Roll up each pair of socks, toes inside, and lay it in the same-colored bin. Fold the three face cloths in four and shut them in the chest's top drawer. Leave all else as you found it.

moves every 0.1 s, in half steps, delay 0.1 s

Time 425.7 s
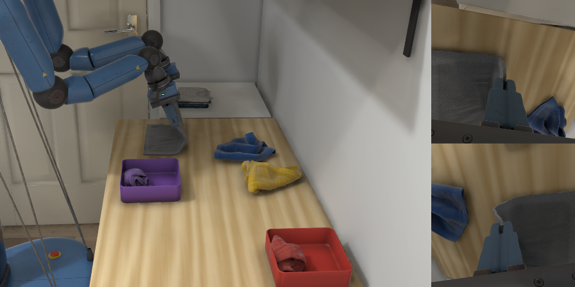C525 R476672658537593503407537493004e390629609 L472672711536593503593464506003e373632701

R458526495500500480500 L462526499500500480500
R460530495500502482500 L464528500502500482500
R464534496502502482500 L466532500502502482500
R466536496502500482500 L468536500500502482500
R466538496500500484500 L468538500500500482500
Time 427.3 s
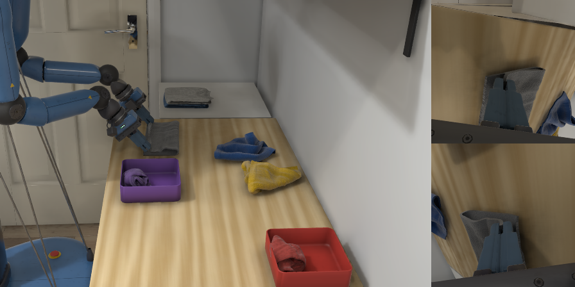C525 R454693655565576504424565496004e367634592 L452693710564577503577436504003e336632697

R495500495 L492500497
R495500495500498500500 L492500497500498500500
R496500498500498500505 L494500499500498498510
R500498498 L500498500500500498505
R504496499500500500512 L504496500500500500512
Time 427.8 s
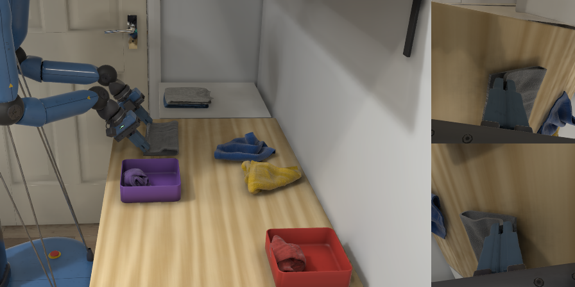C525 R454693655565576504424565495004e367634591 L450693709564577504577436504003e335632697

R506494499 L508494501
R506494501 L506496501500500500515
L502498500
L500498500
hold
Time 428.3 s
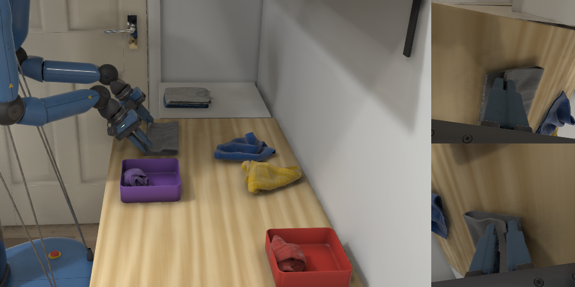C525 R455692655564576504424565495016e367634591 L451692709564577504577436504003e336632697

R500500500500500500503
hold
R500498500 L498498500
R496494501 L496496500
R490488501 L490490499
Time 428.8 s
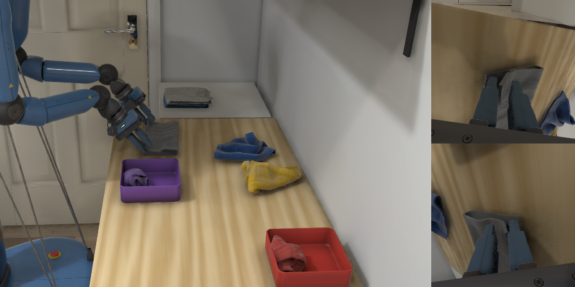C525 R455692655564576504424565495019e367634591 L451692709564577504577436504018e336632697

R482480498 L482480498
R476472497 L478468497
R478462499 L478462499
R480450500500500500504 L480450500500500500504
R480438498 L480436498
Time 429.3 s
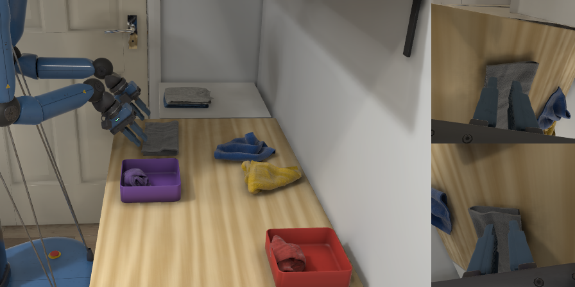C525 R449684654565576504424565495019e364634587 L446684709564577504577436504018e329630696

R482436498500500500505 L482436498500500500506
R486444498 L486446498
R490462499 L492462501
hold
L500498500
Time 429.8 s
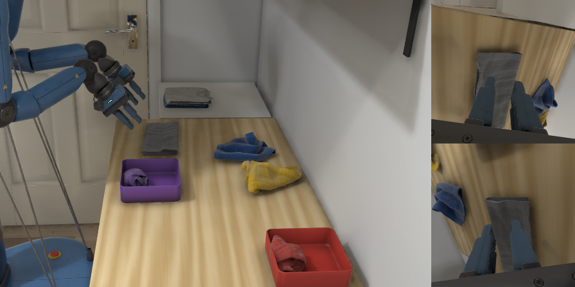C525 R445670654564576505424565495024e363633585 L442670708564577504577436504024e325629695

R502500500
hold
hold
hold
R502492496502502500500 L503496506496492500500
R505484491506506501500 L506494513492486501500
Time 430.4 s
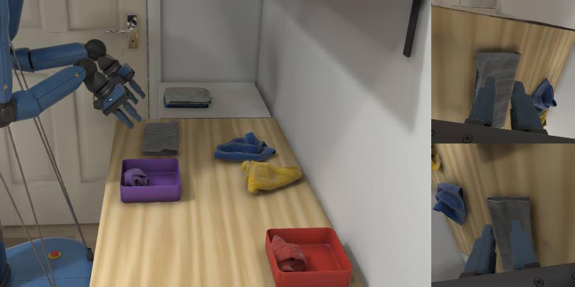C525 R446670654564576504424565495024e363633585 L442670709564577504577436505024e326629695

R510476485508508499500 L510492519486480502500
R513472479510510499503 L511490526482472502500
R513468477512512499500 L511490528480470502500
R513468479512512499500 L511490528479470503500
R513470479510512499500 L509492527479470503500
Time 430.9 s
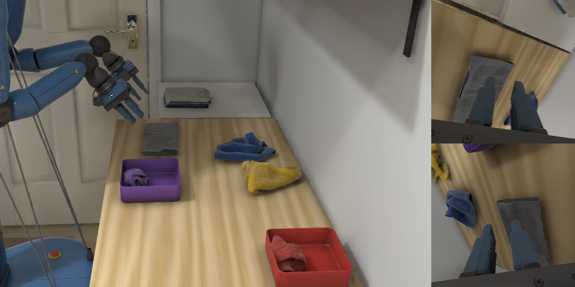C525 R449662649565576506424565508026e361633584 L445668715562579506573440533024e332631694

R513470479510512501500 L509492527480472502503
R515470480510512499500 L506494529480472502500
R515472480512512499500 L506494529479470503500
R513474479512512499500 L504496529479470503500
R515472480510512499503 L504496529479470503500
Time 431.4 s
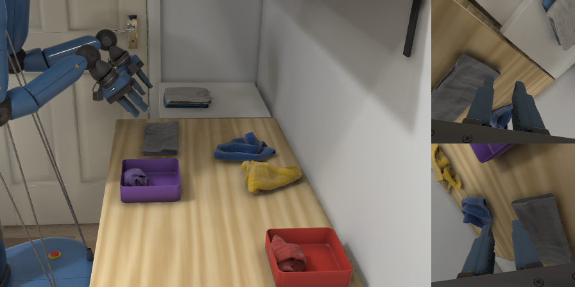C525 R452654643566575507426563524027e360633585 L447666723558581507561452563027e339632694

R515474480510512499500 L505496529479470503500
R515476480512512499500 L503496529480472502500
R515476480512510499500 L498498530480472502500
R512476481510510499500 L498498530482470502500
R514476482510512501500 L498498530482470500500
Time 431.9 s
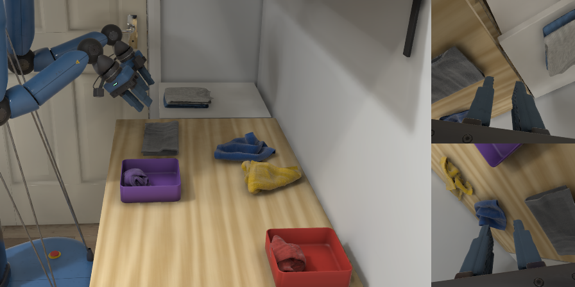C525 R456648638567574508429560538030e360633586 L447665731554584506540468586027e345633695

R514478482512514501500 L496500530480472498500
R517480480512514499503 L498502532478472495500
R516480482512514501500 L498502534478470495503
R516480482514516502500 L496502534480472496500
R515480480514516502503 L494502533481472494500
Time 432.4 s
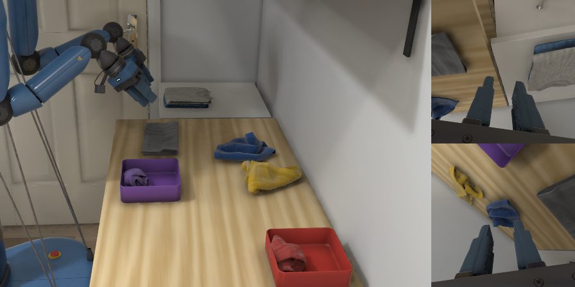C525 R461642632567574507435553554033e362634588 L447666740555583504513486598027e349634696

R515480480512514501500 L494504533481470494500
R516480482512514501500 L494506535481470494500
R516482482512514501500 L496506536481472494500
R518482482512514499500 L495506538481472494500
R518482484514514500503 L494506535479472493500
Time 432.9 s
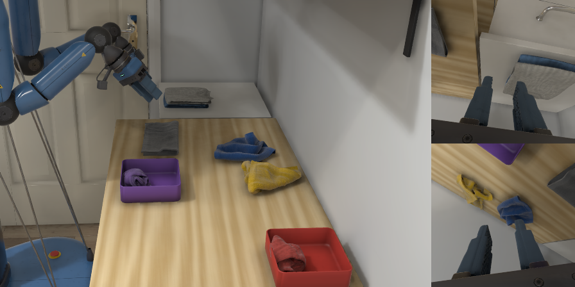C525 R465637627567574507443545569033e365634591 L445667750559581504485505599030e351634696

R516484482514514502500 L494506535479470493500
R514486482512514501500 L494508535480470496500
R514486484512514501500 L494508533480472496500
R514486486512514501500 L492508531481472494500
R514488486512514501500 L492508531481470494500
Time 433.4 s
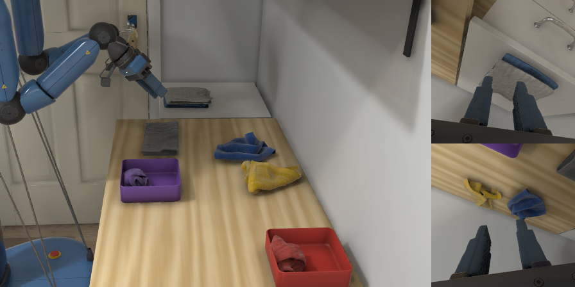C525 R470632622567574508452535581036e369634593 L444669760562578505460526588030e353634698

R514488484512514501500 L492510531479472493500
R514490486510512501500 L494510530477474491500
R512492487510512501500 L493510527477474491500
R512490487510510501500 L493510525477474491500
R512490485508510501500 L493512525477476491500
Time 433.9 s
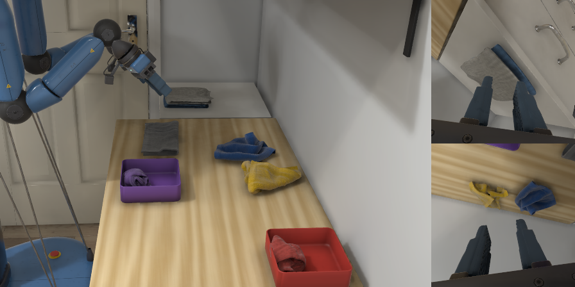C525 R473630619567574508462525589036e373634594 L442672768567574506442547567030e355634700

R512492487508510501500 L491514525477476491500
R512492487508508501500 L489514525475476491500
R512492487508508501500 L489516523475476491500
R509492489508510501500 L489518523477476491500
R509492489508510501500 L489518523477476491500
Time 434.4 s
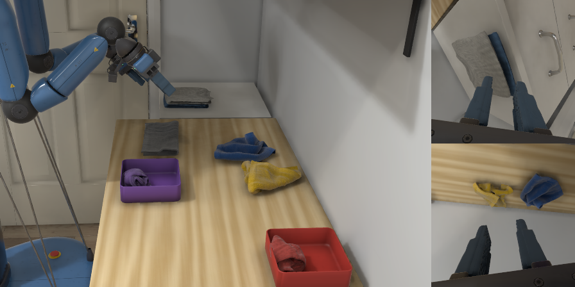C525 R476628615567574508469518593036e376633595 L439676774571570505435564541030e356634702

R509494489508510501500 L489518523477476489500
R509494489508510501500 L487520523475474489500
R509496489508510499500 L487520523475474491500
R509496489508510499500 L487520521477476491500
R507498493508506501500 L488516517483482494500
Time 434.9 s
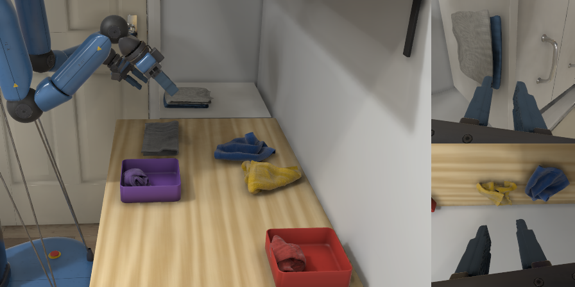C525 R479626612567574507480509597036e379633595 L436682781577563507436577506030e357634705

R504498497506504501500 L493512509487488494500
R502498496 L495506505492492497500
L498502502
R500500500
hold
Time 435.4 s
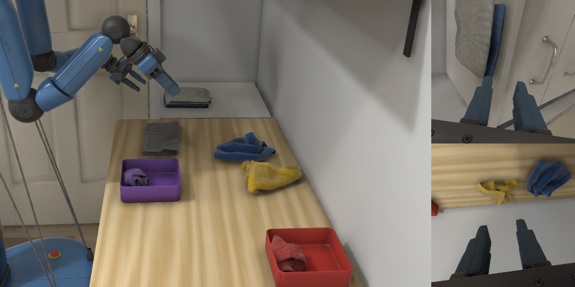C525 R480626611567574508482506598036e380633595 L434684783578562508439579493030e357633706

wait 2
R500502500 L500502500
R500512500e502512500 L500512500e500512500
R500524500e504526500 L500524500e500526500
R500536500e502538500 L500536500e500538500
R500544500e498542500 L500544500e500540500
